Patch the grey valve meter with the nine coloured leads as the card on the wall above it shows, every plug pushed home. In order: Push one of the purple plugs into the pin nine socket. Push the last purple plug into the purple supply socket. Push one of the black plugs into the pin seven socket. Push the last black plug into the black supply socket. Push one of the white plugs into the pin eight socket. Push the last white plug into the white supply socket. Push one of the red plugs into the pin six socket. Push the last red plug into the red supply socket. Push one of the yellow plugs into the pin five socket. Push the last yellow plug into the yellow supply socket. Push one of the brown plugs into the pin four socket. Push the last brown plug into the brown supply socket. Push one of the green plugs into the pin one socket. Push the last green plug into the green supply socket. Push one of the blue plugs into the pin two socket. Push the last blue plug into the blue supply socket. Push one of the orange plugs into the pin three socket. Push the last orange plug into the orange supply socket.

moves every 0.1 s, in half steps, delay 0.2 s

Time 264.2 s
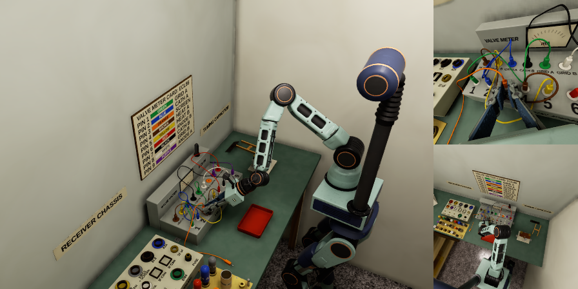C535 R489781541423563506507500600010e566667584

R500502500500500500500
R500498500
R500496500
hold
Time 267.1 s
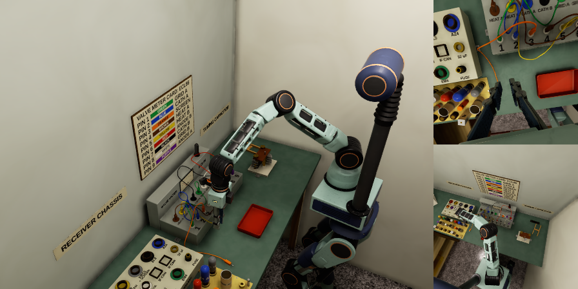C535 R501766504499600500539500592023e560667563

R495538481483512471500
R495540483483510471500
R496540487483510471500
R496540489482508469500
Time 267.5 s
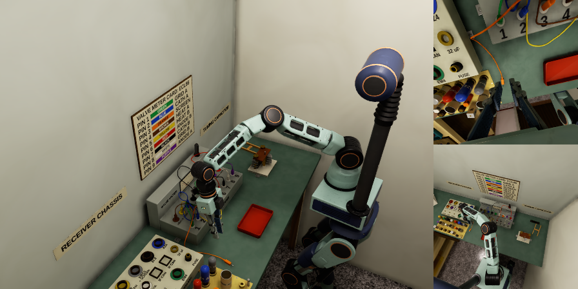C535 R500774498521597487548502588023e552684561

R494542491482508469500
R493544493482506469500
R495544495485504472500
R497542494491502481500
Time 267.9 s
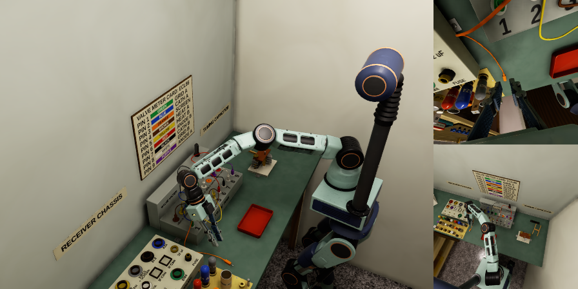C535 R499782496541587472554501584023e546703556

R501532496496502490500
hold
R498504500500500500500
hold
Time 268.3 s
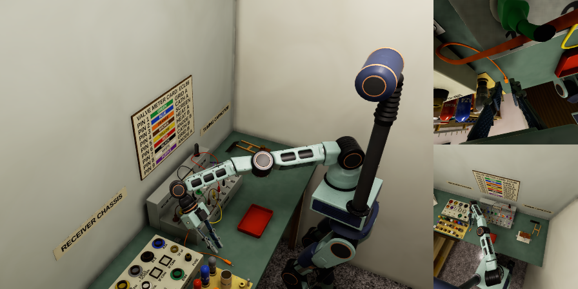C535 R499791494554576464556500583023e546725541

hold
hold
R509504494500502500500
R522508484500504500500
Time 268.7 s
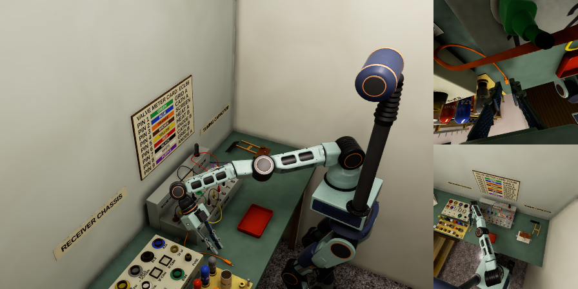C535 R499791494553577464556500583023e546726539

R527508483500506500500
R531516478500508500500
R536528475500508500500
R531534480e500500535
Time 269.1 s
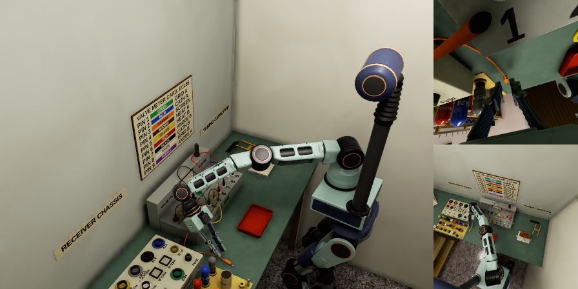C535 R503793491552577463558500581023e545717552

R514530489
R502520498
hold
hold
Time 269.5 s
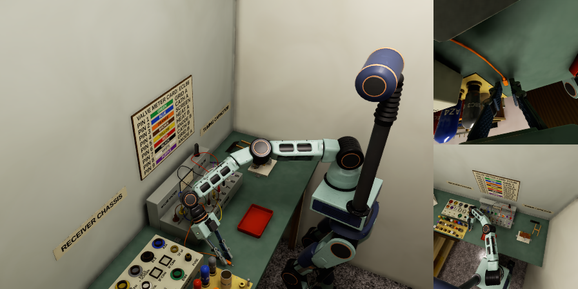C535 R508799488551577462560500580023e545718556

R500502500500500500490
R500502500500500500490
R500502500500500500480
hold
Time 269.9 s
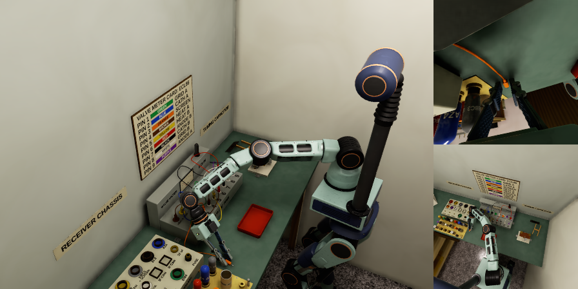C535 R508800488551577461560500580015e545719556

hold
hold
hold
hold
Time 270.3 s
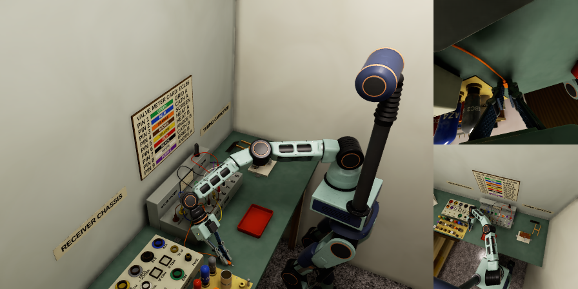C535 R508800488551577461560500580011e545719556

R500474502503500504500
R501448506506500509500
R502428522513498518500
R505424540521496525500
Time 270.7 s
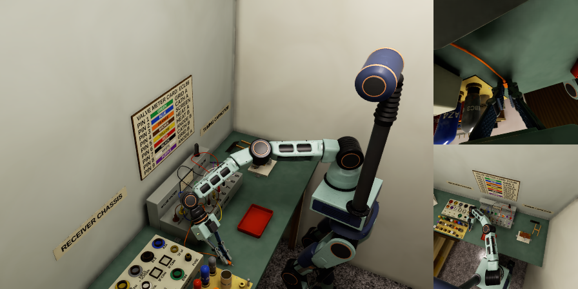C535 R508799488551577462560500580010e545716557

R506422558525496528500e530378545
R507430566525494528500e537388540
R507438572523492528500e544394533
R507442576525492528500e551398526
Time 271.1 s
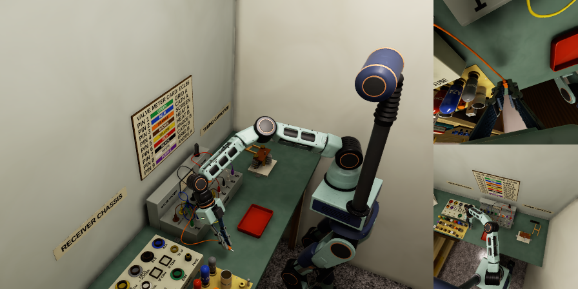C535 R509783496537589474559499581010e549693566

R508442580525490528500e557402523
R508444582525490528500e562408518
R507448586523488528500
R508448590521488527500
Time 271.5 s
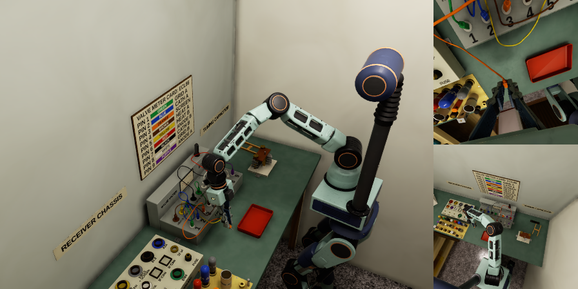C535 R511768514514599495554496584010e564665573

R506448594521488527500
R505448599521486529500
R505452599519486529500e593434512
R504454603517486527500
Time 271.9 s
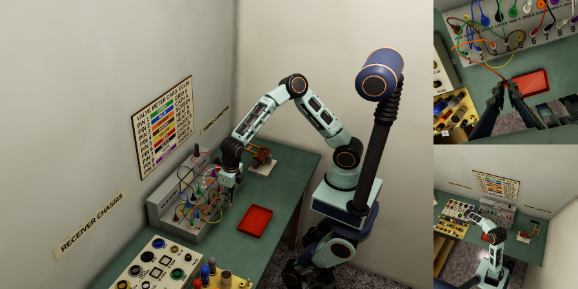C535 R513758532495599510548494588010e577651576

R502462605513488526500
R500468606513488526500
R498476606511488527500
R493482609509488527500
